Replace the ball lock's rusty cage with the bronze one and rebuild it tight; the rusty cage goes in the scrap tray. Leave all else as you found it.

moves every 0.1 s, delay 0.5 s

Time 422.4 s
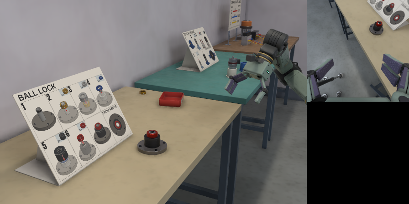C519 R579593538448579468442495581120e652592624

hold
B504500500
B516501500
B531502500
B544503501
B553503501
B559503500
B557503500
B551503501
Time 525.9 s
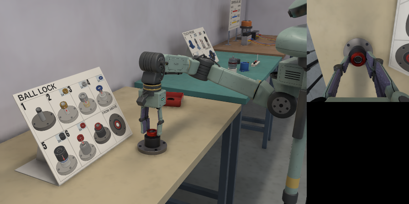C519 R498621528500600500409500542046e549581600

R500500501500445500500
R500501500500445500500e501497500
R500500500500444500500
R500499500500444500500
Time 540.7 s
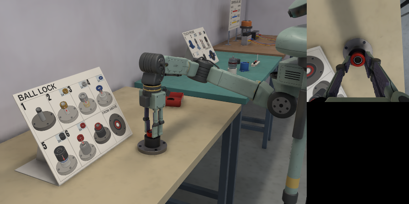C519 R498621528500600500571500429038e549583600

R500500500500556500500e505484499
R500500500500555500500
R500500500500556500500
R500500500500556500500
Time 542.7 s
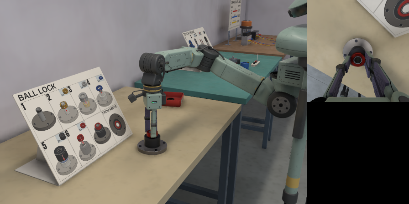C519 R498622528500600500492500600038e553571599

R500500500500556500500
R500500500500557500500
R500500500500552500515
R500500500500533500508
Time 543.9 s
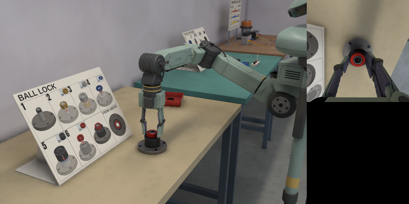C519 R498622528500600500595500470046e555566598

R500500500500447500500
R500501500500447500500
R500500499500447500500
R500500499500447500500
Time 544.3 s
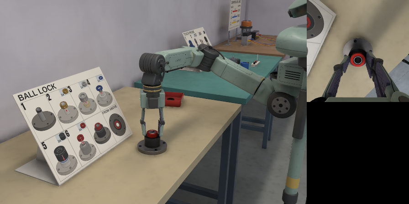C519 R498622528500600500598500520046e553570599

R500500500500447500500
R500501501500447500500
R500500500500447500500e496512500
R500500500500447500500e498504499
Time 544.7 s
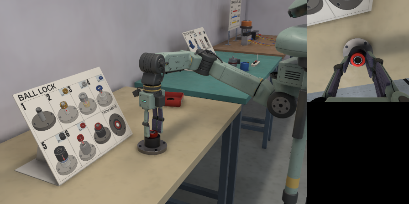C519 R498622528500600500556500583046e551575600

R500500500500448500500e501496500
R500500500500448500500
R500500500500447500500
R500500500500447500500e500500500
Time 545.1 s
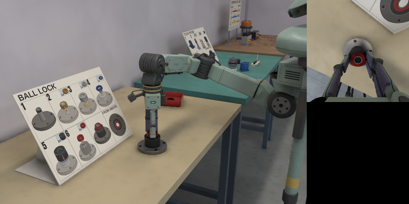C519 R498622528500600500482500598046e550579600

R500500500500448500500e502494500
R500500500500447500500
R500500500500446500500
R500500500500448500500e501497500
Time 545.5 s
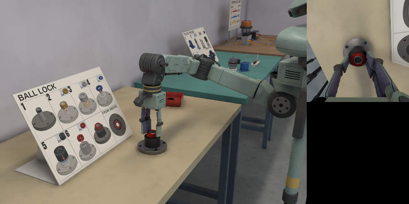C519 R498622528500600500418500557046e549580600

R500500500500448500500
R500500500500448500500
R500500500500448500500
R500500500500447500500e502495501
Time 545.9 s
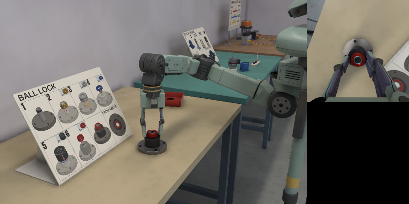C519 R498622528500600500402500482046e549581600

R500500500500447500500
R500500500500447500500
R500501500500451500484
R500500500500468500500
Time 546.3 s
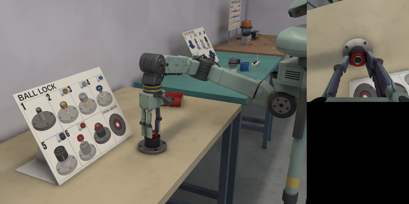C519 R498622528500600500442500419046e549581600

R500499500500485500500
hold
hold
hold
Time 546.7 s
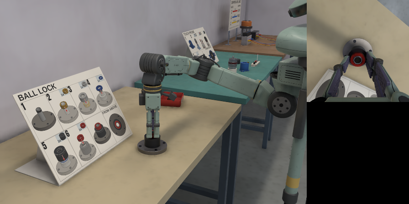C519 R498622528500600500517500401046e549582600

hold
R500500500500523500490
R500500500500546500500
R500500500500555500500
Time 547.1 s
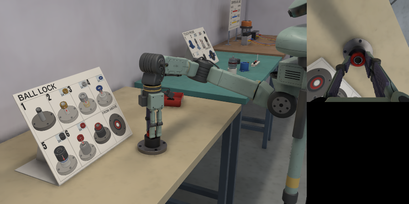C519 R498622528500600500545500411039e549583600

R500500500500556500500e505486500
R500500500500556500500
R500500500500556500500
R500500500500557500500
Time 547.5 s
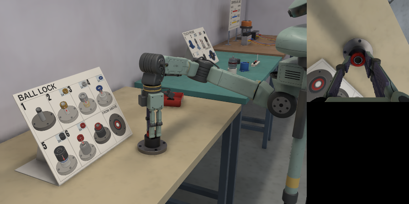C519 R498622528500600500533500406038e549583600

R500500500500556500500
R500500500500557500500
R500500500500556500500
R500500500500556500500e501497500
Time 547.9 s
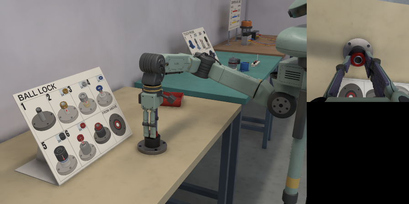C519 R498622528500600500454500411038e551577600

R500500500500556500500
R500500500500556500500e499502500
R500500500500557500500e498504500
R500500500500557500500
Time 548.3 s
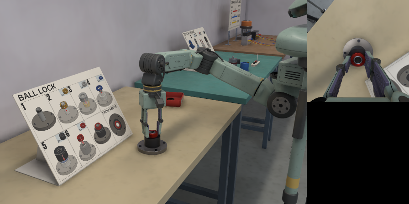C519 R498622528500600500403500474038e552572600

R500500500500556500500e499501500
R500500500500556500500
R500500500500557500500e500499499
R500500500500557500500e499504500
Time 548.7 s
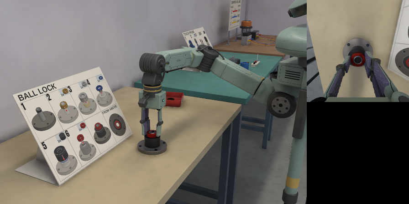C519 R498622528500600500416500554038e553571599

R500500500500556500500
R500500500500558500500e500500500
R500500500500554500500e499503501
R501500500500534500500
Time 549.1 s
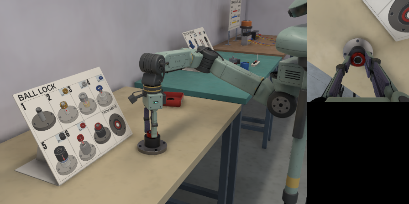C519 R498622528500600500483500598038e553571599

R501500499
hold
hold
R500500500499515500500
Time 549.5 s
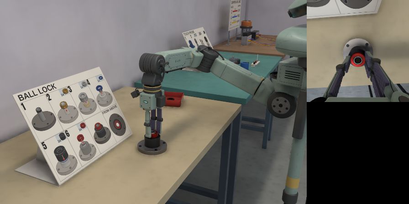C519 R498622528500600500562500579038e553571599

R500500500499527500500
R500500500500522500500
hold
hold
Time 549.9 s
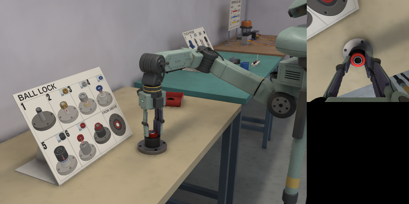C519 R498622528500600501582500557038e553571599

hold
R501500500500517499500e496511502
R501500500500533499500
R501500499499540500500
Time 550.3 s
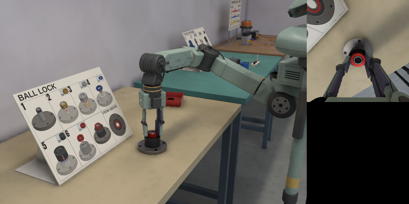C519 R498622528499600500593501536038e554570599

R500500499500538500500
R500500500501524499500
hold
hold
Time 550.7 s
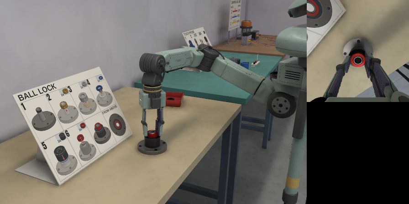C519 R498622528500600500596500526038e553571599

hold
R500500499499501500515
R500500499499501500510
hold
